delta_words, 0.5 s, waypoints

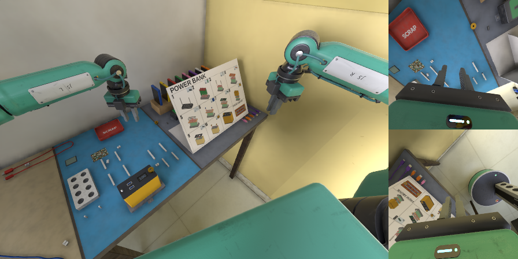R 285 346 425, 0 100 0, 20 0 -98, 11. L -258 413 453, 1 100 -1, 100 -1 -4, 32. Base. Camera 558, 0 73 68, 100 0 0

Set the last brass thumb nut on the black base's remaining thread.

R tipaway 0 L right 40 down 60 away 100 tipaway 1 close 1 B500500500
